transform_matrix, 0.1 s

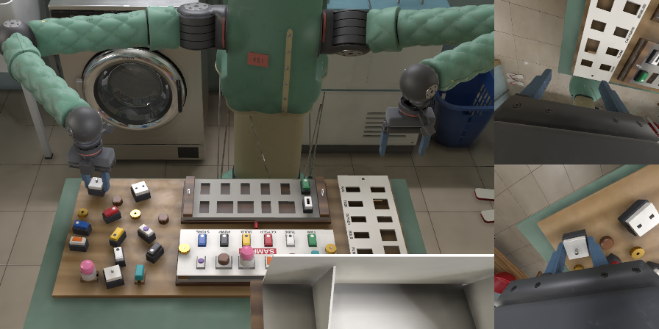R 643 -449 50, -1 0 -100, 13 99 0, 41. L 592 341 182, 0 0 -100, 7 -100 0, 90. Base. Camera 1801 -2 1232, -73 -3 -68, -6 100 2
right matrix: -0.992 0.128 -0.007 0.643 0.127 0.992 0.004 -0.449 0.007 0.003 -1.000 0.050; gripper: 0.041
left matrix: 0.997 0.074 -0.004 0.592 0.074 -0.997 0.002 0.341 -0.004 -0.002 -1.000 0.182; gripper: 0.090
base: 0.000 0.000 0.000

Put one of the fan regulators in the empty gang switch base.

right matrix: -0.985 0.171 -0.008 0.645 0.171 0.985 0.005 -0.435 0.008 0.004 -1.000 0.091; gripper: 0.032
left matrix: 0.997 0.074 -0.004 0.592 0.074 -0.997 0.001 0.341 -0.004 -0.001 -1.000 0.182
